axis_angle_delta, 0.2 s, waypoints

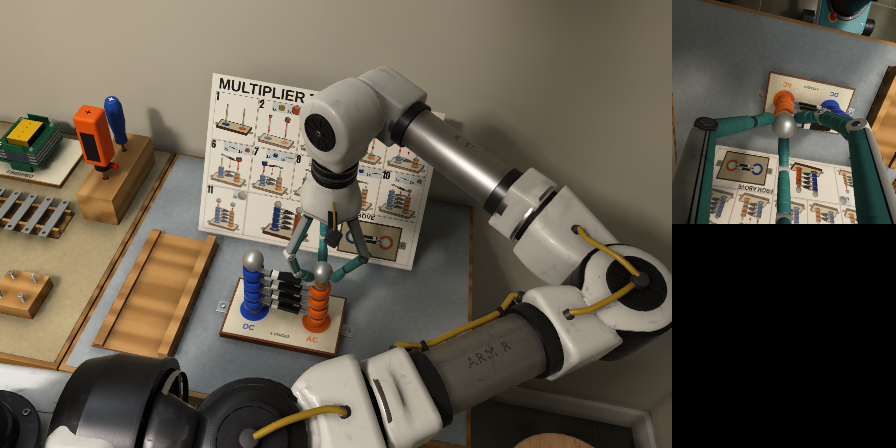R 416 -239 158, 0 0 -100, 38 92 0, 29, tips 0 -20 199, 18 11 199, -18 10 199. Base. Camera -137 -253 870, 68 0 -74, 10 -99 9

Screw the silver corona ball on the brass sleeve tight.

position: 0.0 0.0 0.1; rotation: 0.03 0.02 -1.00 1.1; gripper: 1.4; thumb: 0.0 0.5 -0.1; index: -0.8 -0.3 -0.2; middle: 0.8 -0.5 -0.2
base: 0.0 0.0 0.0
